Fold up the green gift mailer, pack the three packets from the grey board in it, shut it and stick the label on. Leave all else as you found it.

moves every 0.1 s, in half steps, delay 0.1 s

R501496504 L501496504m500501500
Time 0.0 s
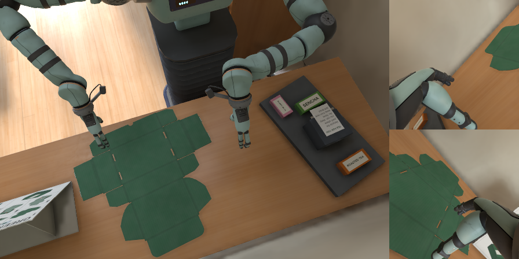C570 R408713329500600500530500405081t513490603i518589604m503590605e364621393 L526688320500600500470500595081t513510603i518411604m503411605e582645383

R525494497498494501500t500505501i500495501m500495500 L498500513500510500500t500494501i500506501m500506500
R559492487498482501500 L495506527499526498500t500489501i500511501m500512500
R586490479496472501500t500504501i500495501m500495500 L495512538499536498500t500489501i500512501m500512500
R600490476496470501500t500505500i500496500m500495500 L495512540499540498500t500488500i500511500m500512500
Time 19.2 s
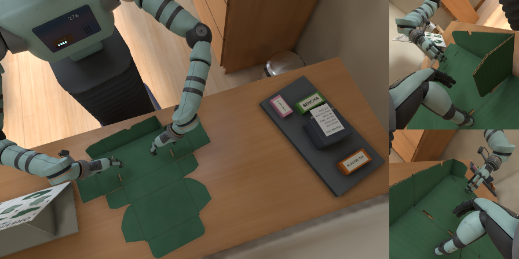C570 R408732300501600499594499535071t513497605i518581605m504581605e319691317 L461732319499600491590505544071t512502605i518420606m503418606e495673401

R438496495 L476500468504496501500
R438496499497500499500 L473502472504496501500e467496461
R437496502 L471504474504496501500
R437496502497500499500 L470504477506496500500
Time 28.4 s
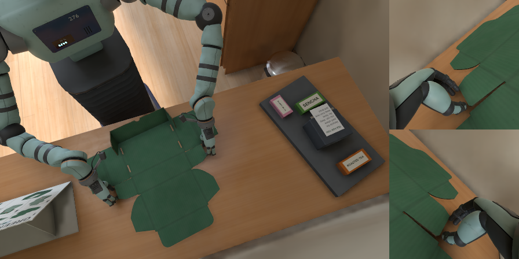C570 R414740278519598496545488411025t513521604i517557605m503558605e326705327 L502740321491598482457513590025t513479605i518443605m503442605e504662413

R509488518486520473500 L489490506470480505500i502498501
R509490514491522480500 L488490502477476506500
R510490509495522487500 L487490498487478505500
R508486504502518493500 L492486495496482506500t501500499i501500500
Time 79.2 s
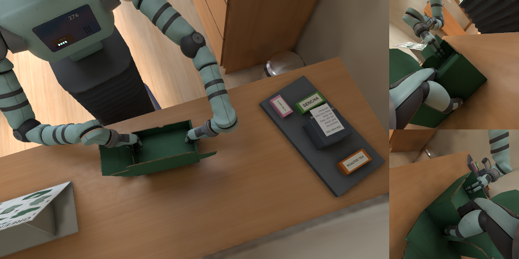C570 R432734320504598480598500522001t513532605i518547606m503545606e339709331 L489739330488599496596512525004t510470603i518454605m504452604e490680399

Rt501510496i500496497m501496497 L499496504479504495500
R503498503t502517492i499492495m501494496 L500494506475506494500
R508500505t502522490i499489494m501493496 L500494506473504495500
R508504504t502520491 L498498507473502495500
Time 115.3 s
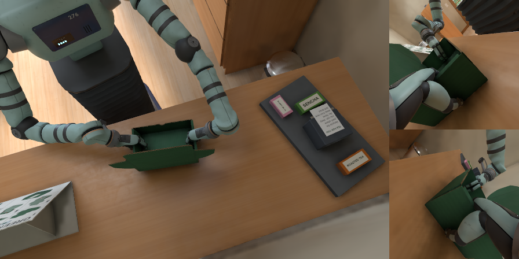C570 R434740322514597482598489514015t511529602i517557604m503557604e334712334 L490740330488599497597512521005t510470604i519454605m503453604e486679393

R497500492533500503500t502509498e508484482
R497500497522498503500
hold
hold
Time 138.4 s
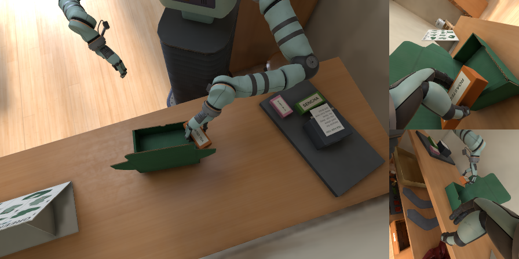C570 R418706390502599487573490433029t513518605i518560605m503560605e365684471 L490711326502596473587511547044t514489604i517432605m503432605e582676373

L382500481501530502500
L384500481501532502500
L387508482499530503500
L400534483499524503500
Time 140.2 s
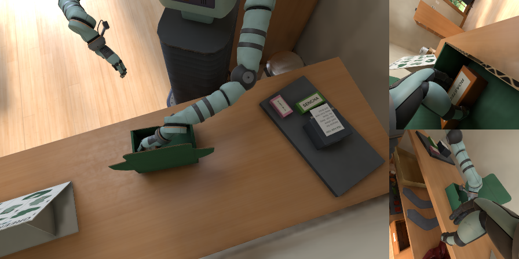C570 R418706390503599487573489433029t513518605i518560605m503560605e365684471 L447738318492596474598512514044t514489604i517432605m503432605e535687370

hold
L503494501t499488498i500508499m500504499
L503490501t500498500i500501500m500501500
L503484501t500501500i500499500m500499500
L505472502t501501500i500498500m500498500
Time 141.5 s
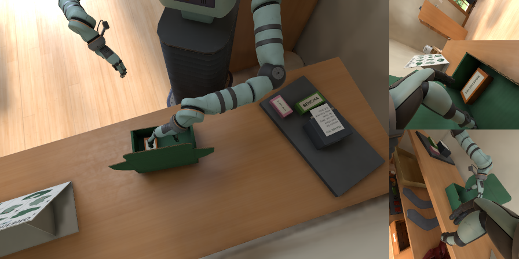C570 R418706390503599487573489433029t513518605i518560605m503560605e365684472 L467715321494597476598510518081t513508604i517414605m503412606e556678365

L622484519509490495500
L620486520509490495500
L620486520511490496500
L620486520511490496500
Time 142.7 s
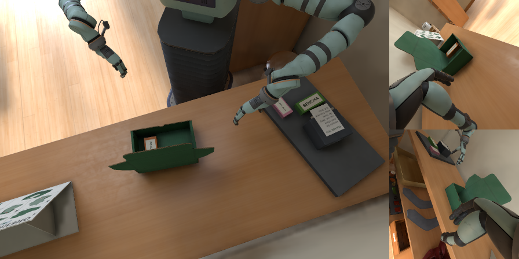C570 R419706390503599487573489433029t513518605i518560605m503560605e365684471 L542708344506600494591497540081t513511603i517411604m503411606e614648399

L605492560509492497500
L604492558509490495500
L608492556509488495500e478412561
L605498553509488495500e492452558
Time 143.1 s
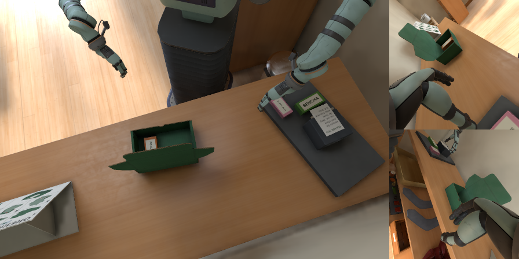C570 R419706390503599487573489433029t513518605i518560605m503560605e365684471 L565707357510600501588491546081t513511603i517411604m503411606e613620414

L573528537507490495500e506494528
L542552521507492495500
L520540508
hold
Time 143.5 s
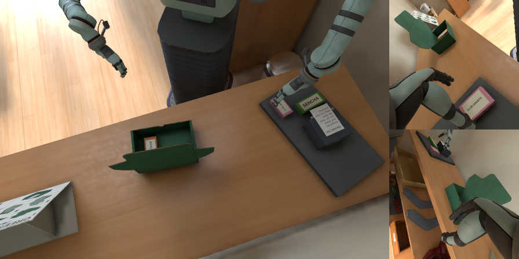C570 R419706390502599487573489433029t513518605i518560605m503560605e365685471 L578714364511599507585487551081t513511603i517411604m503411606e613616420

L501498502
L499496504
L501500504t500492502i500503501m501502500
L503516501t500490501i500505501m501505499
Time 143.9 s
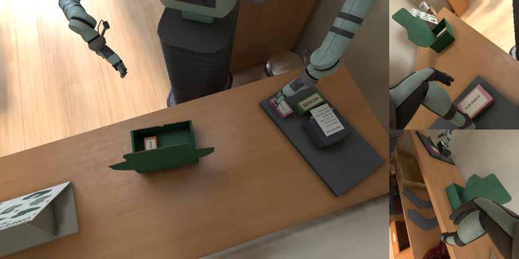C570 R419706390502599487573489433029t513518605i518560605m503560605e365684471 L578715364512599507585486552081t513511603i517411604m503411606e613617420

L504532499t500491501m500504500
L502540499t500495500i500505500m500505500
L503542501t500495500i500505500m500506500
L503542501t500495500i500505500
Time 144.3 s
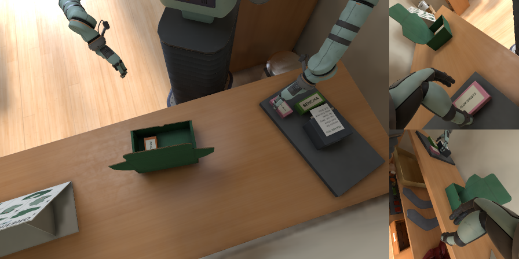C570 R419706390502599487573490433029t513518605i518560605m503560605e365684471 L579723364512599507585486552071t513501604i517418605m503416605e614622416

L501542504t500495500i500505500m500505500
L499538503t500495500i500505500m500505500
L501532502t500495500i501505500m500505500
L501518502t500495500i501505500m500505500
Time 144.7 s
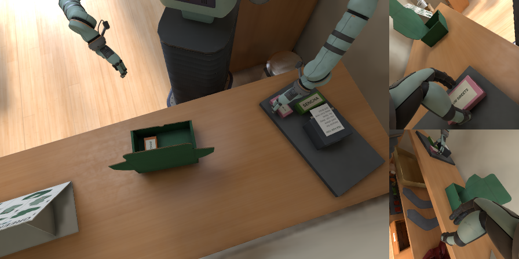C570 R419706390502599487573489433029t513518605i518560605m503560605e365684471 L579732364512599507585486551059t513495604i517424605m504423605e616629413

Lt500495500i500505500m500505500
Lt500496500i500505500m500505500
Lt500496500i500505500m500505500
Lt500496500i500505500m500505500
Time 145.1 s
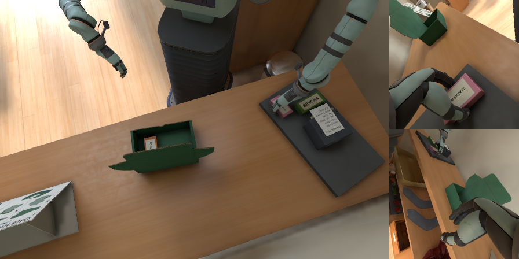C570 R419706390502599487573489433029t513518605i518560605m503560605e365684471 L579734364512599507585486552048t513490604i518430605m504429605e616631412

Lt500501500i500501500m500505500
Lt500498500i500502500m500501500
Lt500490499i500506500m500502500
Lt501481497i500511499m500504499
L499492503t501480497i499512499m500505499
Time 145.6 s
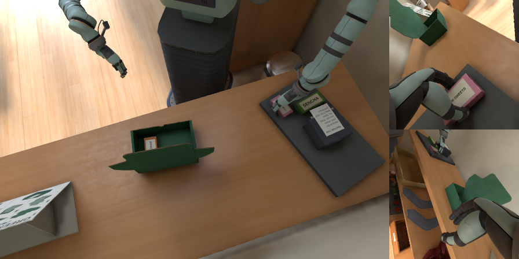C570 R419706390502599487573489433029t513518605i518560605m503560605e365684471 L579734364512599507585486552045t513489604i518432605m504431605e616631412

L499466503t502480497i499513498m500507499
L501434502i499514498m500508499
L501404502500504500500
L494390500500508500500t501481496
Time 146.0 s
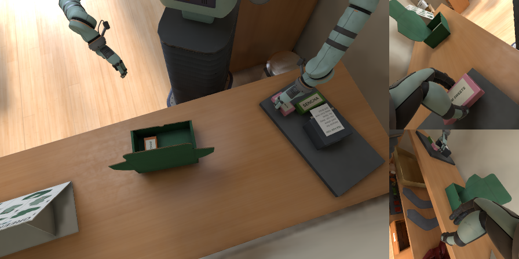C570 R419706390502599487573490433029t513518605i518560605m503560605e365684471 L579724364512599507585486551043t513487605i517432605m504432605e615625414

L467398486500510500500
L438420471501512502500
L414460457503512501500
L398494448503512501500
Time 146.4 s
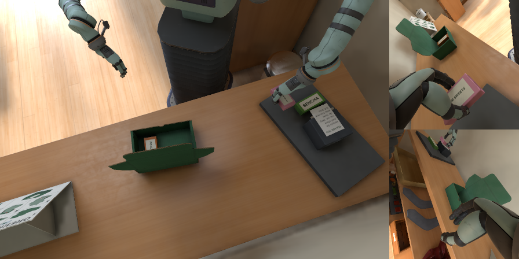C570 R418706390502599487573489433029t513518605i518560605m503560605e365684471 L569705359513599506589486544043t513487604i517433605m503432606e612616419

L392508444498510501500
L390508444498508501500
L389508447498508501500
L386508446498508501500
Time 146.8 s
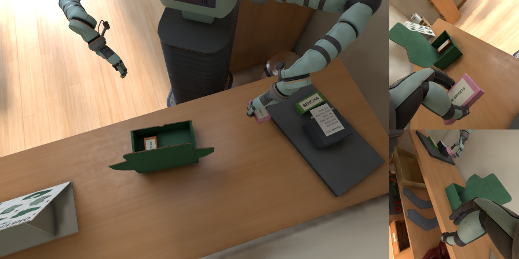C570 R419706390502599487573490433029t513518605i518560605m503560605e365684471 L546707346513599506592485537043t513487604i517433605m503432606e615641402

L386508446498510501500
L385508448498510501500
L384508455498510501500
L382506462498510501500
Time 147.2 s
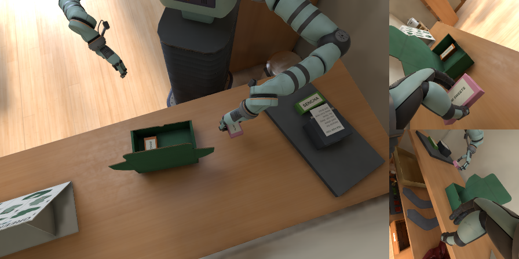C570 R419706390502599487573490433029t513518605i518560605m503560605e365684471 L522709334514599505594485531043t513487604i517433605m503432606e600661382

L377504473499510503500
L375504480498512501500
L377506483498512501500
L379510485498510501500
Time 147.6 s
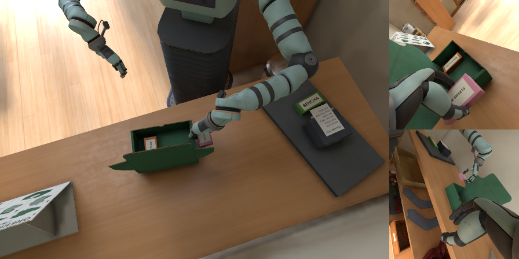C570 R418706390502599487573490433029t513518605i518560605m503560605e365684471 L496711327514599504596485524043t513487604i517433605m503432606e577668368

L398536488498508501500
L427566493496508501500
L470588498
L503598503
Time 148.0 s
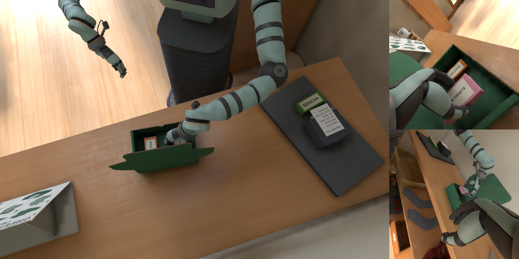C570 R418706390503599487573489433029t513518605i518560605m503560605e365684471 L476721323514599503597485518043t513487604i517433605m503432606e556673363

L515586505
L512560504
L506530504
hold
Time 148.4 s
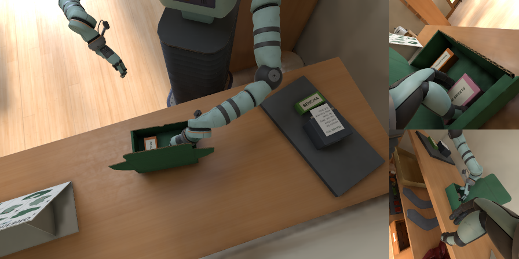C570 R419706390502599487573489433029t513518605i518560605m503560605e365684472 L478738324514599503597486518043t513487604i517433605m503432606e554683367

Lt500481496i500514498m500507498
hold
Lt500485498i500510499m500505499
L503496501t500495500i500503500m500502500
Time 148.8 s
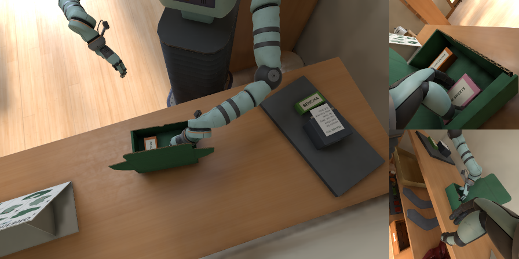C570 R418706390503599487573489433029t513518605i518560605m503560605e365684472 L478738324514599502597486518043t512488604i518433606m503432605e554683367

L503492501t501500500i500499500m500499500
L503484501t501501500i500498500m500499500
L500472500t501501500i500498500m500498500
L491450499t500502500i500498500m500498500
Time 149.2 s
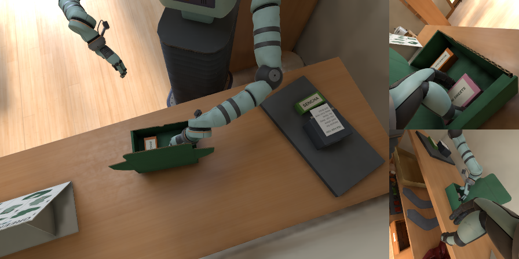C570 R418706390503599487573489433029t513518605i518560605m503560605e365684471 L478737324514599502597486518047t513490605i518430606m503430605e555683367

L480430499t500506500i500495500m500495500
L471418498t500511500i500490500m500490500
L476416498t500515500i500486500m500485500
L517440505t500516498i500488499m500485499e520464491
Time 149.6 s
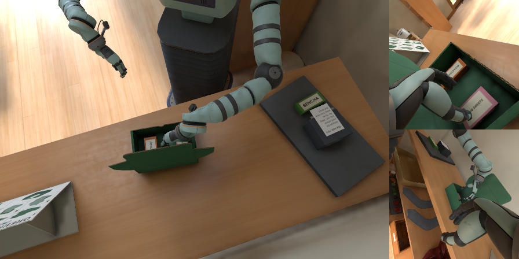C570 R418706390503599487573489433029t513518605i518560605m503560605e365684471 L473721323514599502597486518062t513497605i518423606m503423606e552676364

L564468513t500511498i500492498m500490499
L591482516i500496499
L595484516m500498500
L594484517
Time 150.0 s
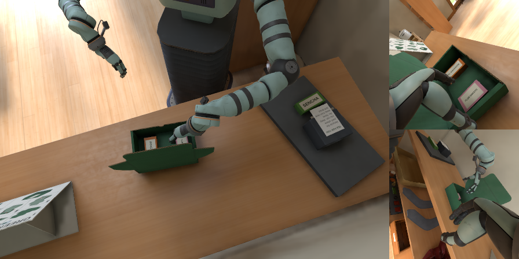C570 R418706390503599487573489433029t513518605i518560605m503560605e365684471 L486714325514599502597486518081t513510603i518414605m503411605e564670364

L591484516
L591486516
L589486516
L578488516
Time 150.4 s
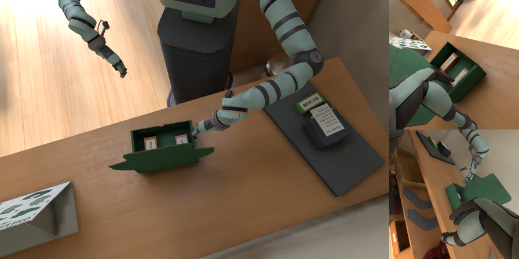C570 R418706390503599487573489433029t513518605i518560605m503560605e365684472 L506711329514599502597486518081t513511603i518412605m503410605e582668370

L562488513
L536492506
hold
L503498501
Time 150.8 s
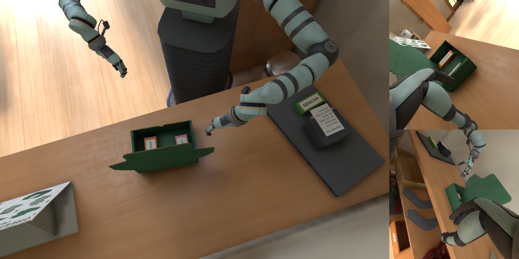C570 R419706390502599487573489433029t513518605i518560605m503560605e365684471 L517710331513599502597486518081t513511603i518412605m503410605e592664375

hold
hold
B501499502
B503493511
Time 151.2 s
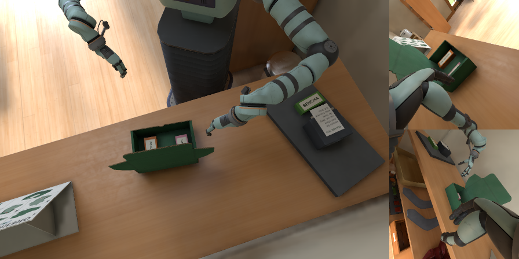C570 R419706390503599487573489433029t513518605i518560605m503560605e365684471 L517710331514599502597486518081t513511603i518412605m503410605e592664376

B506483525
B510473540
B514466552
B517460562
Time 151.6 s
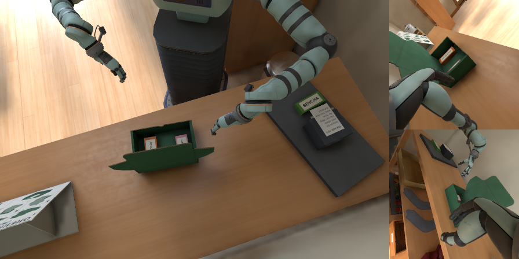C570 R418706383503599487579490440029t513518605i518560605m503560605e358684462 L521710333513599503595486527081t513511603i518412605m503410605e591664382

B519456568
B520454570
B520455570
B519457566
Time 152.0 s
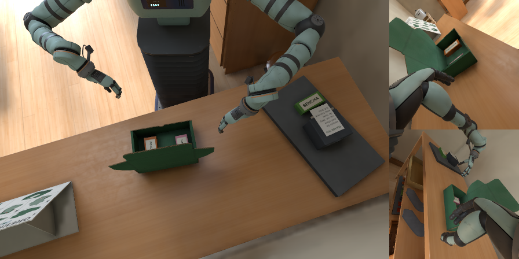C570 R415706365506599488590489457029t513518605i518560605m503560605e342684431 L526710337513599506588486546081t513511603i518412605m503410605e586664400

B516462559
B513468549
B510477536
B506486522
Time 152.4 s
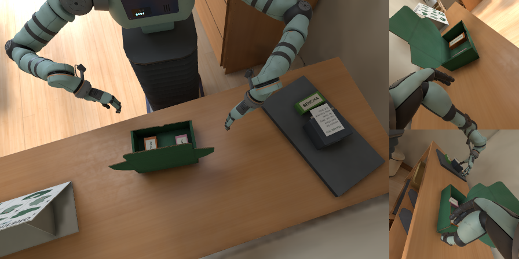C570 R416707350508599490596489473029t513518605i518560605m503560605e333684401 L530710341512599508579486560081t513511603i518412605m503410605e579664415

hold
hold
hold
hold
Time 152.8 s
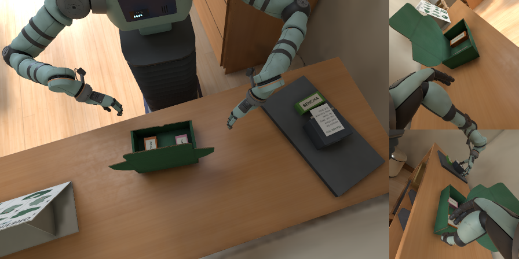C570 R418706348508599490596490476029t513518605i518560605m503560605e332684394 L532710343511599508577486562081t513511603i518412605m503410605e577664418

hold
hold
hold
hold
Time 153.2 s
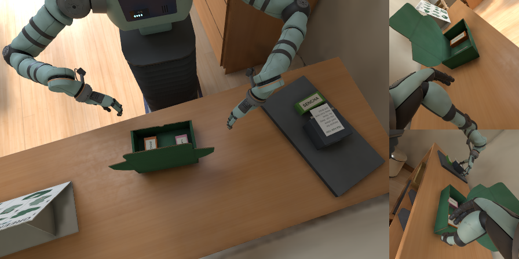C570 R417706348508599490596489476029t513518605i518560605m503560605e332684394 L532710342511599509577486562081t513511603i518412605m503410605e577664417

hold
hold
hold
hold
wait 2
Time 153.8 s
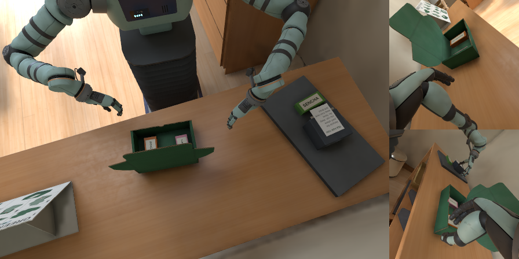C570 R417706348508599490596489476029t513518605i518560605m503560605e332684394 L532710342511599508577486562081t513511603i518412605m503410605e577664418

hold
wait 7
L540494522498478501500
L583492540496458501500
L601492550494450502500
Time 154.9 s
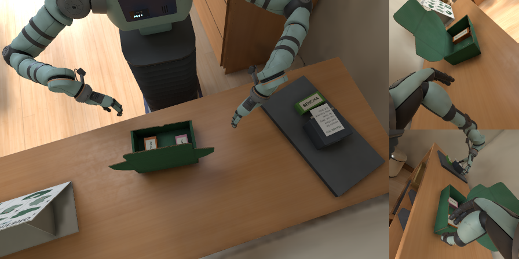C570 R417707348508599490596489476029t513518605i518560605m503560605e332684394 L538709345510599509570487571081t513511603i518412605m503410605e579663421

L605492553494446500500
L604492551496446499500
L603492549496446501500
L603492549496446501500
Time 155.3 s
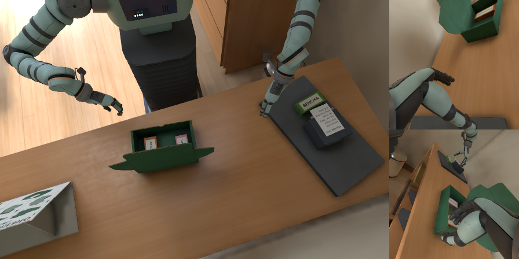C570 R418706348508599490596489476029t513518605i518560605m503560605e332684394 L561708356505600508536491593081t513511603i518412605m503410605e585652442

L604492551496446499500
L604492551496446499500
L604492551496446501500
L603494549496446499500
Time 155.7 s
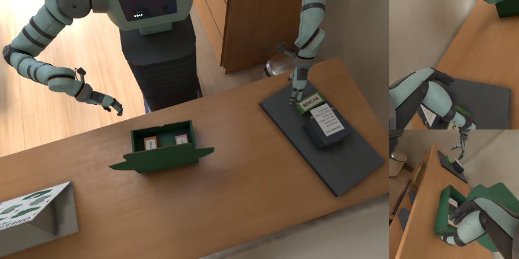C570 R417706348508599490596489476029t513518605i518560605m503560605e332684394 L584707368501600506495494600081t513511603i518412605m503410605e583636456

L596502546496446499500
L566530534496448499500
L530552519496456499500
L509538507498474501500
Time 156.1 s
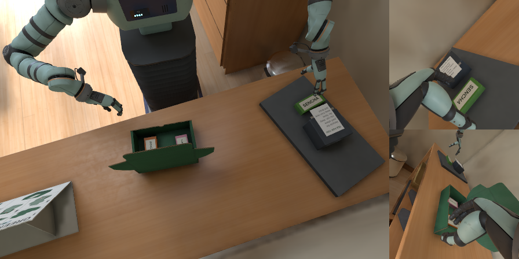C570 R417706348508599490596489476029t513518605i518560605m503560605e332684394 L601712376499600502457498590081t513511603i518412605m503410605e581629459

L501512502
hold
hold
hold
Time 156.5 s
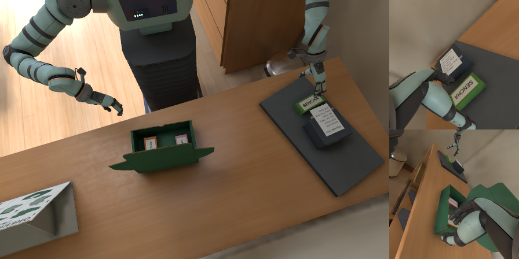C570 R418706348508599490596490476029t513518605i518560605m503560605e332684394 L601715376499600502450498587081t513511603i518412605m503410605e582632459

hold
hold
L496498499
hold
hold
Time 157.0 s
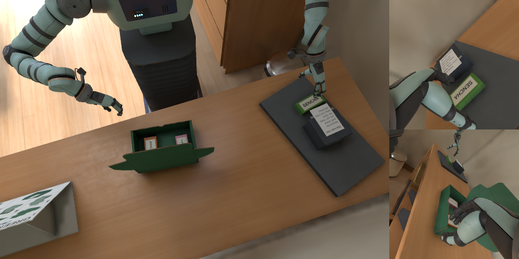C570 R418706348508599490596490476029t513518605i518560605m503560605e332684394 L601715376499600502450498587081t513511603i518412605m503410605e582633459

L499496503
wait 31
L499518503499500498500
L501540504
L503546503
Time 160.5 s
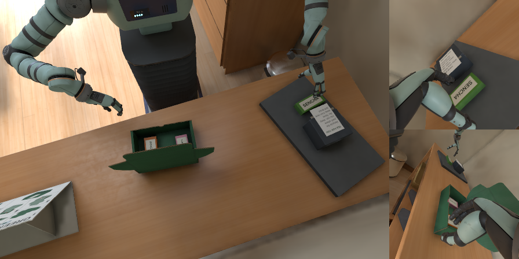C570 R417706348508599490596489476029t513518605i518560605m503560605e332684394 L601717376499600502451498587081t513511603i518412605m503410605e583634458

L503540503
L501528504
L499518503
L496512501
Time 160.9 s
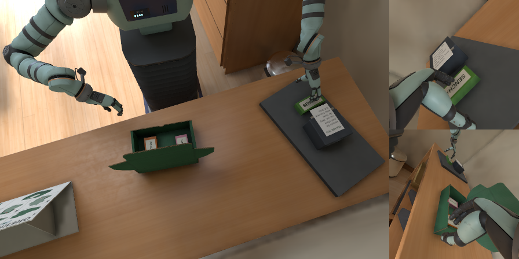C570 R418706348508599490596490476029t513518605i518560605m503560605e332684394 L602726377499600502451498587081t513511603i518412605m503410605e584641458

L499508503
L499504503
hold
hold
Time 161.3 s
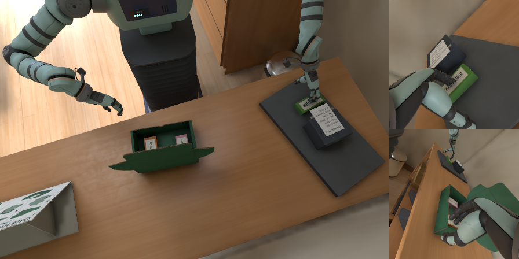C570 R417706348508599490596489476029t513518605i518560605m503560605e332684394 L602729377500600501450498587081t513511603i518412605m503410605e584643457

hold
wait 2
L497500503
L496502508m501501501
L491502516
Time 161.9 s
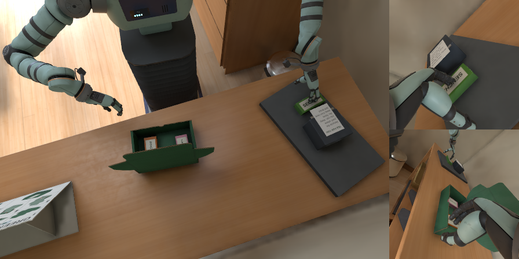C570 R417706348508599490596489476029t513518605i518560605m503560605e332684394 L602729377500600501451499587081t513511603i518412605m503410605e584643458

L486500524
L482500532
L481500535m500506501
L481500535
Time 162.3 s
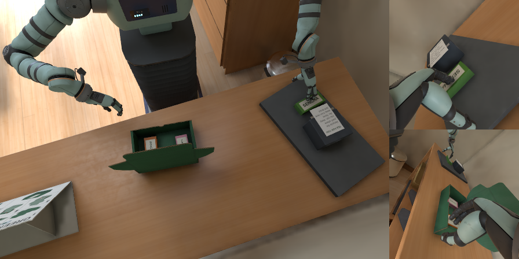C570 R417706348508599490596489476029t513518605i518560605m503560605e332684394 L599729381500600501451499587081t513511603i518412605m504407605e584639459

L484500531m499507501
L489490521m499504501
L496478506m500499500
L507474485
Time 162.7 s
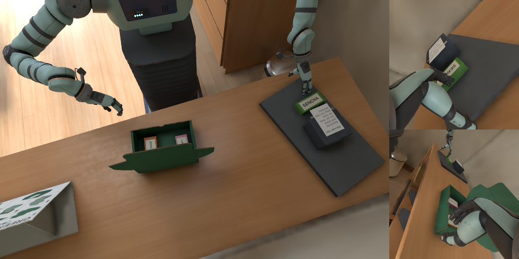C570 R418706348508599490596490476029t513518605i518560605m503560605e332684394 L596729386500600501450499587081t513511603i518412605m503413606e582634460

L518474468
L525484457
L524496455m500499500
L515500471
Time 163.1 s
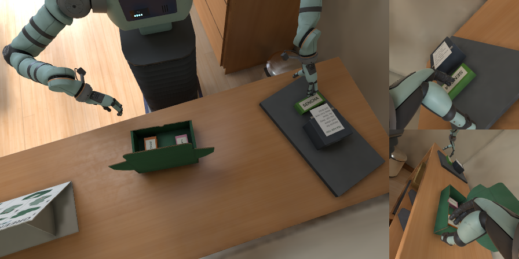C570 R417706348508599490596489476029t513518605i518560605m503560605e332684394 L600724380499600502451498587081t513511603i518412605m504411605e583636459

hold
hold
hold
hold
